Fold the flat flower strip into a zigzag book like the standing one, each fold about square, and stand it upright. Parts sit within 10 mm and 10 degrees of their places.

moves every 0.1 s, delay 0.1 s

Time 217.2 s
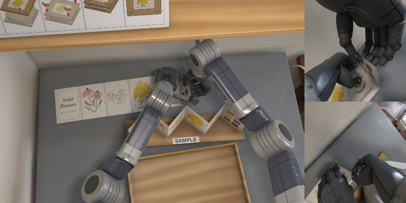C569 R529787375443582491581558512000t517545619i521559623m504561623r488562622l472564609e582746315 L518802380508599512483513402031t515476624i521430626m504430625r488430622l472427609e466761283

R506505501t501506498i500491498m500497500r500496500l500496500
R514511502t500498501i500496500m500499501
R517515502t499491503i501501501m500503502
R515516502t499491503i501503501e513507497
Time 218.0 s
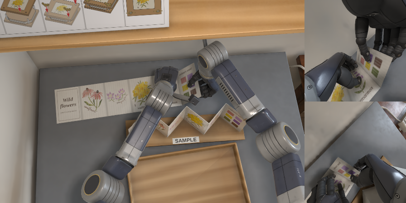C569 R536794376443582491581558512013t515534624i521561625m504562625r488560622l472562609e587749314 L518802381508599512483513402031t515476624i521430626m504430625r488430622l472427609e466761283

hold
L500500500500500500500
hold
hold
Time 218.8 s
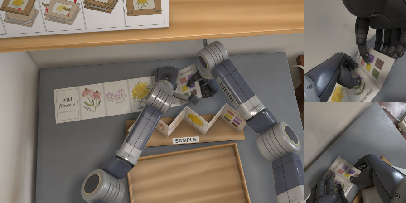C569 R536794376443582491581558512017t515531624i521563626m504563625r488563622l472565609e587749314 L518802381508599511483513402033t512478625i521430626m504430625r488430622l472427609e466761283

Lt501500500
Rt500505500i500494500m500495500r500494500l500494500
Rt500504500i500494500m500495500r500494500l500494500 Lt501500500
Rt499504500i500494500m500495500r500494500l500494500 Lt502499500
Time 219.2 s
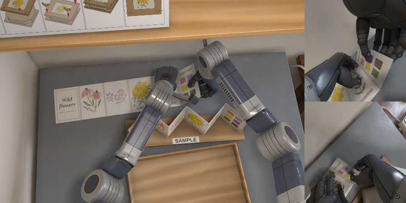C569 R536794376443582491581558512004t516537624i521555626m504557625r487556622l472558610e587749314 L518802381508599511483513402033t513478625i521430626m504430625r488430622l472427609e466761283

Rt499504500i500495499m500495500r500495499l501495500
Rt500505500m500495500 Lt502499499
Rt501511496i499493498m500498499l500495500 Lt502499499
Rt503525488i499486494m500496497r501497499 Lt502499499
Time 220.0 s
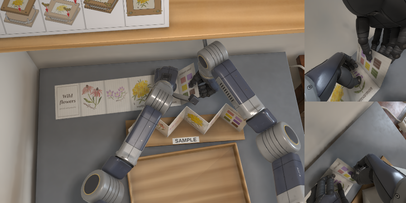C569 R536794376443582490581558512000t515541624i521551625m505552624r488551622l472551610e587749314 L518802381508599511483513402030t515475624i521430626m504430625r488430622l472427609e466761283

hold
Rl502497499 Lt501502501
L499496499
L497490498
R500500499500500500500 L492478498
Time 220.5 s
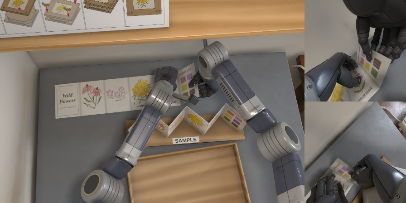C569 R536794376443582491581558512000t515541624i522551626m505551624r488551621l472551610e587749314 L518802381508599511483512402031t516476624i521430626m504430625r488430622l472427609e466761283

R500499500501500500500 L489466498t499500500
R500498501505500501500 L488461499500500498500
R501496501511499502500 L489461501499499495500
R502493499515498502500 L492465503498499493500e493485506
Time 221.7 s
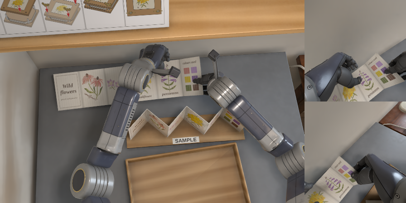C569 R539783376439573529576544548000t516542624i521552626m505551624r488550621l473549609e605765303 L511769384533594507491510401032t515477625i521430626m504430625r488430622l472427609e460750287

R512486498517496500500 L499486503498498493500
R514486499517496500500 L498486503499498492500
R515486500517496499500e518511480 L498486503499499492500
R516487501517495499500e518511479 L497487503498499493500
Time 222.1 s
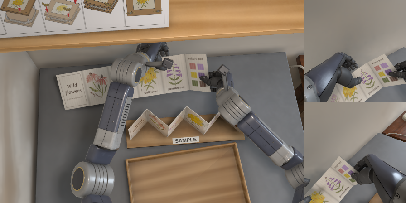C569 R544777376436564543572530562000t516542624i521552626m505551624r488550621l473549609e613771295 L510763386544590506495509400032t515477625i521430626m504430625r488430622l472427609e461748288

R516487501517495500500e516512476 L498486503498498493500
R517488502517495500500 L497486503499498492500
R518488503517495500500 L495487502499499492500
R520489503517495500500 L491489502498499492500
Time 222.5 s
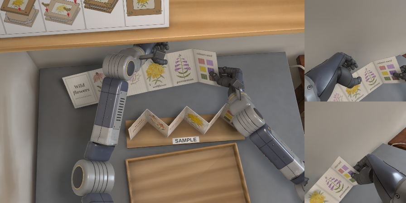C569 R552770378433550555567509574000t516542624i521552626m505551624r488550621l473549609e621777281 L509756388555583504498506400032t515477625i521430626m504430625r488430622l472427609e461746289

R521489504517494500500 L487491501498498492500
R522491505517494500500e512505476 L480496499499498492500
R523493506516494500500 L472501498499498491500
R521496505513495500500 L466505496498498491500
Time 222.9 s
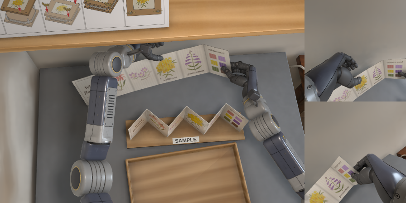C569 R562765381428536559560489579000t516542624i521552626m505551624r488550621l473549609e627780270 L503754389565576504501504400032t515477625i521430626m504430625r488430622l472427609e459746288

R517499503510497501500i497474487r500498499 L462509495498499492500
R511500501507499501500 L467508495499499494500
R505499500 L478505496499499496500
R501499500501500500500 L489502497
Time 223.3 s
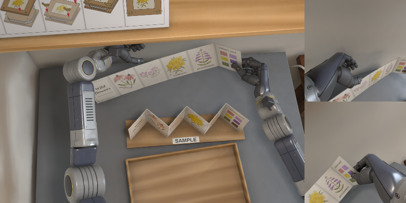C569 R568765382425527561557479580000t516542624i521552626m505551624r488549621l473549609e628781265 L490756388572569503504501400032t515477625i521430626m504430625r488430622l472427609e455748286

hold
hold
hold
hold
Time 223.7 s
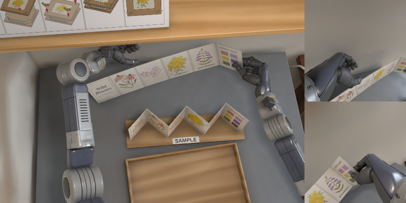C569 R568765383425527561557479579000t516542624i522552626m505551624r488549621l473549609e627781265 L487757387573568503504500400032t515477625i521430626m504430625r488430622l472427609e455748285

R499499498
R499498497
R499498498
hold
Rt504536479i497474486m500493497r500499500l500499500
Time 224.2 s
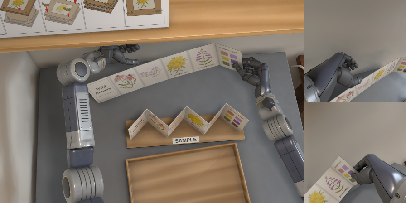C569 R568764382425527561557479579000t516542624i522552626m505551624r488549621l473549609e627781265 L487757387573568503504500400032t515477625i521430626m504430625r488430622l472427609e455748285

hold
L500500498t500499500l500501500
L501502494500498500500e495506494
Ri497474486r501497499 L503505490501495499500t500497500i500502500r500502500l500502500
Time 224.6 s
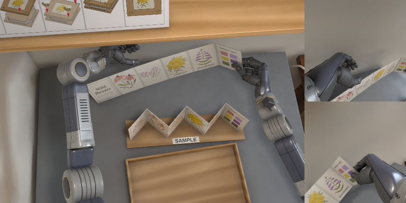C569 R568764382425527561557479579000t516542624i521552626m505551625r488550621l472549609e627781265 L487757387573568504504501400031t515476625i521430626m504430625r488430622l472427609e455748285

L505510486501494499500t500498500m500502500
L507514485500494500500t500496500i500505500m500505500r500505500l500505500
L508516489t500493498i500504499m500502499
L506516494t500499500i500502500m500501500r500502500l500501500
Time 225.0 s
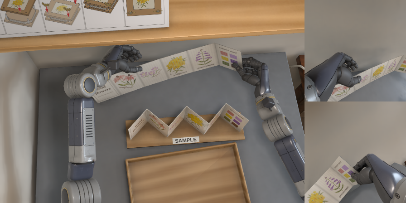C569 R568764382425527561557479579000t516541624i521552626m505551625r488549621l472549609e627781265 L490762382573568510513501401025t515473625i521434626m504433625r488433622l472431609e452758279

L504514497t500497499i500503499m500501500r500502500l501502500
L503510498t501487496i500508498m500504499
Lt500499500i500501500m500503500
Lt500494499i500503500m500502500l500501500
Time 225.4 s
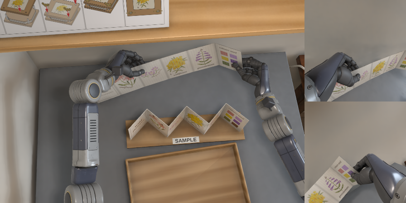C569 R568764383425527561557479579000t516541624i521552626m505551625r488549621l472549609e627781265 L491768381573568510513501401011t516464622i521440624m504436624r488436622l473434609e453762276

Lt499507502i500497501m500499501r500502500l500501500
Lt499501502i500503501m500504501r500506500l500505500
Lt500500501m500504500l500505500
Li500505500m500505500r500506500l500506500
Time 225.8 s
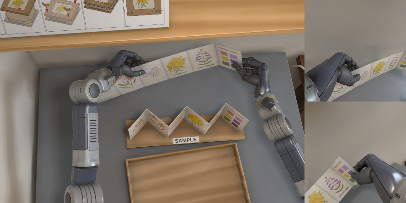C569 R568764382425527561557479579000t516541624i521552626m505551625r488549621l472549609e627781265 L491768381573568510513501401014t515467624i521440626m504438626r488440622l473437610e453762276

Lt500495500i500506500m500506500r500506500l500506500
Li500506500m500505500r500506500l500506500
Rm499494497r500498499l502499499 Lt500496501i500506500m500506500r500505499l500506500
Lt500495500m500506500
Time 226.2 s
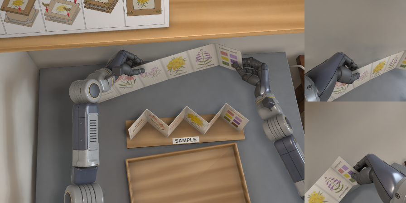C569 R568764382425527561557479579000t516541624i522552626m505551625r488549621l473548609e627781265 L491768381573568510513501401002t515462625i521446626m504445626r487448622l472445610e453762276

Lt501490496i500507497m500502498r500504500l500505500
Lt503476488i499514493m500504496
Lt505465480i498522489m501507495r500503500
Rt503536479m501495497l500499500 L500500499t505465480i497523489m501508496r501506497
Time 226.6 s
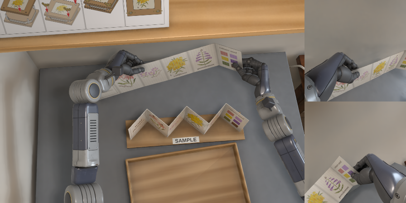C569 R568764382425527561557479579000t516541624i521552626m503551625r488549621l473549609e627781265 L491768381573568510513501401000t516459623i522447626m504448624r487450622l472450610e453762276

Li497524488r502508496
Lm500508496
Lr501506497
Lt504466480r501505497
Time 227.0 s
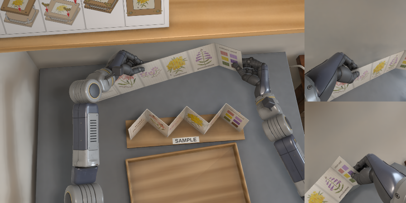C569 R568764382425527561557479579000t516542624i521552626m504551624r488549621l473548609e627781265 L491768381573567510513501401000t516458623i521447626m504449624r488452622l472450610e453762276

Rt502532483i497475488r500499500
Rt501516494i499488496m500498499
Rt500499500i500500499m500501500r500501500l500501500
Rt500499500i500503500m500502500r500502500l499502500
Rt500498500i500505501m500503500r500504500l500504500
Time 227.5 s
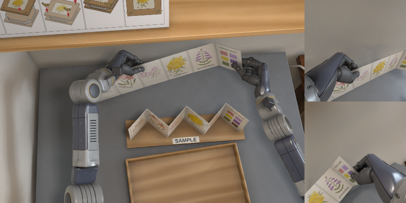C569 R568764382425527561557479579000t516539624i522553626m504552624r488550621l473549609e627781265 L491768381573567510513501401000t516458623i521447626m504449624r488452621l472450610e453762276

Rt500497500i500503500m500504500r500504500l500504500
Rt499493500i499507499m500507500r500508500l500513501
Rt499495500m500506501r500509500l500511500 Lt503466481i497525487m500506497
Ri499504499
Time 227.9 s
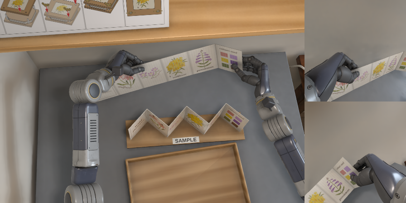C569 R568764382425527561557479579009t516535624i521559626m504558624r488557621l472558610e627781265 L491768381573568510513501401000t516458623i521447626m504449624r488452621l472450610e453762276

Rm500502501l500503500
Rt500499500m500502500r500502500l500502500
R500500499499500499500t500494500i500505500m500507500r500506500l500507500 L500499498501499500500
R499500499498500497500t500494500 L500500499502499501500
R498500499496499493500t500495500 L501501499502499502500
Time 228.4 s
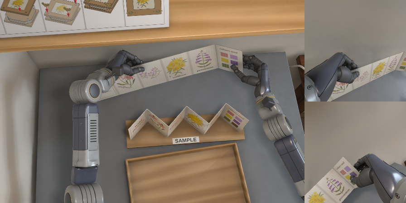C569 R568764382426528561557479579016t515532624i521563625m504563625r488563621l472565609e628781266 L491768381573568511513501401000t516458623i521447626m503449624r488452621l472450610e453762276

R498499499493499489500 L502500499503499504500
R499500500492500487500e521472523 L502501499504499505500
R498501500491500487500 L502502500504500505500
R498501500491499486500 L502502500503501505500
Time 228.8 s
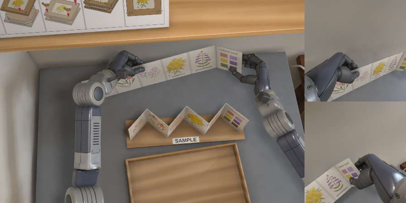C569 R567765383430544557553478582025t515527624i521567625m504567625r488567621l472569609e635773272 L492769381569571515515507401000t516458623i521447626m503449624r488452621l472450610e454764275

R498501500492499486500 L503502500503501505500
R499502500492499486500 L502502500503502505500
R499503499492499486500 L502502499503503506500
R499504499492499486500 L503502500504503506500
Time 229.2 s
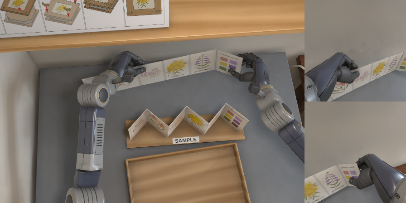C569 R567767383441564549548479585025t515527624i521567625m504567625r488567621l472570609e640761282 L492770382563575517512512401000t516458623i521447626m503449624r488452621l472450610e454764275

R500506499492499487500 L503503500504503506500t503467481i497526486m501505498
R501508498494499491500e501484512 L503503500503503506500
R501509498498499496500e501494504 L502502499503502505500
R501506498500499499500 L501501499502501503500
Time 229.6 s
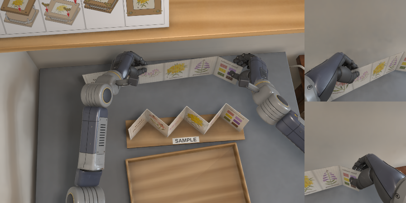C569 R568771382453579540543480588025t515527624i521567625m504567625r488567621l472570609e641752289 L493772383557580518506518402000t516458623i521447626m504449624r488452621l472450610e454764275

hold
R500499499500500500500
hold
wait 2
R500501499499501501500t500501500m500499500r500498500l500498500
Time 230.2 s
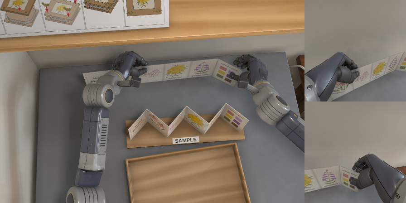C569 R568773382454579540542480589025t515527624i521567625m504567625r488567621l472570609e641752289 L494773383555581519504520402000t516458623i521447626m504449624r488452621l472450610e454764275

R501502500498502501500t500507498i500497499m500498499r500496500l500496500
R501503500498502501500t500503500i500497500m500497500r500497500l500497500
R501502500499502501500t501508498i500496499m500498499l500498500
R500501500t502519494i500490497m501495498
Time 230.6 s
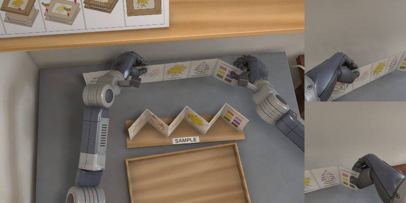C569 R569774382454580539544483588018t515531623i521564625m504565625r488564621l472566609e641752289 L494772383555581519504520402000t516458623i521447626m504449624r488452621l472450610e454764275

Rt500501500i500499500m500499500
Rt500506498i500496499m500497499
Rt499495502i500503501m500501501r500495500l500496500 Lt502467481m501504498
Rt501512496i500493498m500497499
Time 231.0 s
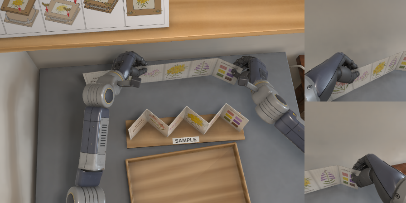C569 R569774383454580539545483588005t516540621i521559624m504562624r488564621l472566609e640753289 L494772383555581519504520402000t516458623i521447626m504449624r488452621l472450610e454764275

Rt499493503i500502502m500499501r500498500
Rt499495503i500501502m500497501r500495500l500495500
Rt499489503i500506501l500495500
Ri500504500m500496500r500495500l501495500
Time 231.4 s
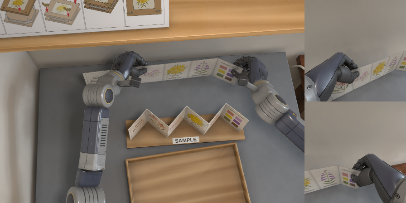C569 R569774383454580539545483588008t515537624i521560625m504560625r488558622l472560609e640753289 L494772383555581519504520402000t516458623i521447626m505449624r488452621l472450610e454764275

Rm500495500r500495500l501495500
Rr500495500l500496500
Rm500496500l500497500
Rm500495500
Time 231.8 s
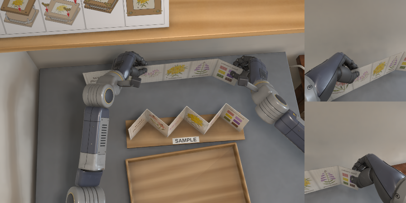C569 R569774383454580539545483588012t515532624i521564625m504555625r488552622l472554609e640753289 L494772383555581519504520402000t516458623i521447626m505449624r488452621l472450610e454764275

Rt502514496i500493498m500497498r500503500l500503500
Rt500503500i500497500m500498500r499500500l500499500
Rt500502501i500497501r500499500l500499500 Lt502467482i497527485m500503499
Rt499494502i500499501m500501501
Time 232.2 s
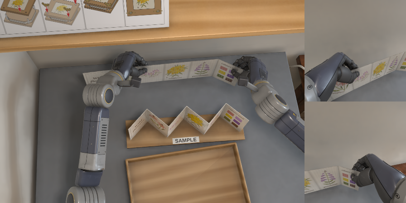C569 R569774383454580539545483588003t515537623i521560625m504552625r487552622l472554609e640753289 L494772383555581519504520402000t516458623i521447626m505449624r488452621l472450610e454764275

Ri500496500
Rt500497500i500494500
Rm500501500
Ri500495500
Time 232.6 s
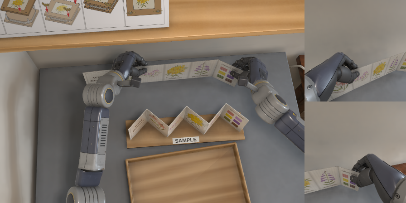C569 R569774383454580539545483588006t515533624i521555626m504553625r488550622l472553609e640753289 L494772383555581519504520402000t516458623i521448626m505449624r488452621l472450610e454764275

Rt501513497i500495498m500497499
Rt503527490i499488494m501492497
Rt500504500i500499500m500498500
R501500502500497500500t501508497i499492497m500497498r500498499l500496500 L500499500500502500500
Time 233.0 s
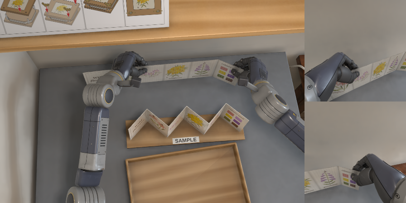C569 R569774383454580539545483588000t516540623i521552625m504551625r488551622l472553609e640753289 L494772383555581519504520402000t516458623i521448626m505449624r488452621l472450610e454764275

R502500506500493501500t502522490i499484493m500493496r501496498 L500499502500504500500
R504500509500489501500t505534481i498478489m501490494r501495498 L499499504500507500500
R505499511500486500500m501491495 L499500505500508500500
R504498514500485500500t504533482i499478489m501490495 L498499506500509500500
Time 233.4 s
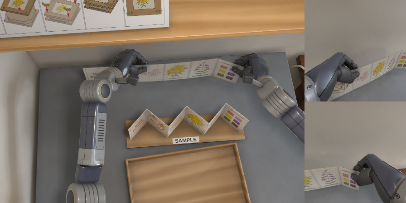C569 R569775386448579532533484593000t516540623i521551625m504550624r488549621l472549609e642750289 L494773384556581514497519402000t516458623i521448626m505449624r488452621l472450610e455762277

R502498515501486500500e503475510 L497499505500508500500
R497498517501487500500e498476514 L497499503501504499500
R492497517501489500500e492481517 L496499499501498499500
R488496512502494499500e490489515 L496501495501492500500
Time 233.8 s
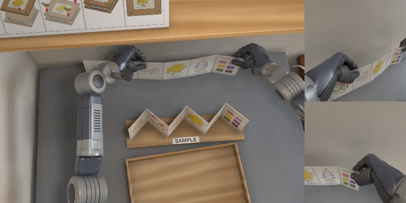C569 R569774393443579521513483598000t516540623i521551625m504549625r488549621l472549609e644740292 L493773386558581510489520403000t516458623i521448626m505449624r488452621l472450610e456757281

R485497506502497499500 L497501492501488500500e492514485
R485498500 L499500490501485499500
R485498496500501499500i498477488 L500500490501484499500
R482500489500502499500 L502501491501483499500
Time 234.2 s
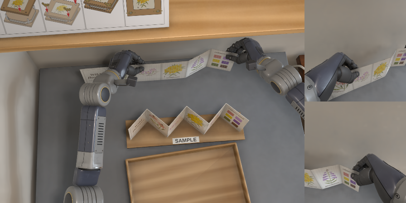C569 R564774396443579521509481598000t516540623i521551625m504549624r488547620l472549609e640738297 L491773384555581522508521403000t515458623i521448626m505449624r488451621l472450610e453763275

R479501485501503499500 L502502492501483499500
R477502482501503500500 L502503492501483499500t502467482r501507496
R476502480501504500500 L502504492501483500500
R473503474500507500500e488520501 L504504492500484500500
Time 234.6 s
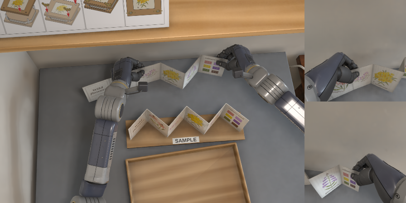C569 R554775388445580524515480597000t516540623i521551625m504549624r488547620l472549609e637744297 L491775381547580538535522409000t515458623i521448626m505449625r488451621l472450610e456772268

R471504468500510500500r500499500e484523502 L505503492499485499500
R471503468500513500500 L505502492498487498500
R472502472500514500500 L504502494498490498500
R478501480500512500500 L502502496498494498500
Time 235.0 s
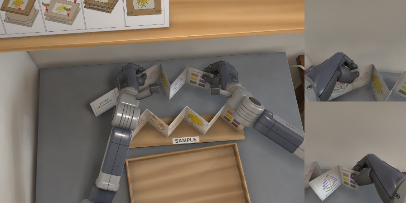C569 R542776376450580534532480593000t516540623i521551625m504549624r488547621l472549609e628755299 L493776379541580545552519417000t515458623i521448626m505449625r488451621l472450610e461776267

R486500487500508500500 L501501497498497499500
R494500493500504500500
L501499499
L501499499
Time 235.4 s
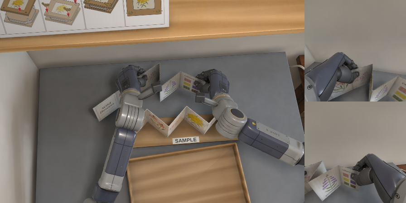C569 R538776373453580538539480590000t516540623i521551625m504549624r488547621l472549609e624757300 L493776378540580544555517418000t515458623i521448626m505449625r488451621l472450610e462776267

hold
hold
hold
R495499501 L500499499499499499500
R490500502500499499500e493495507 L501499500498499498500
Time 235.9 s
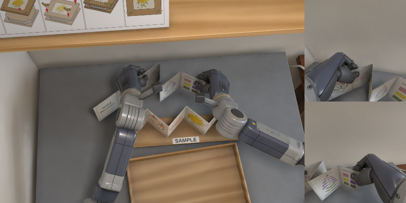C569 R538776373453580538539481590000t516540623i521551625m504549624r488547621l472549609e624757300 L493776378540580544555517418000t515458623i521448626m505449625r488451621l472450610e462776267

R484501505500498499500e489493510 L502499501497500497500
R480502508500497500500t502533482i498476487r500498499e485495511 L502499502495500496500
R481501509500497500500e486496510 L501499501495499496500
R484499508501497500500 L500498500497499496500
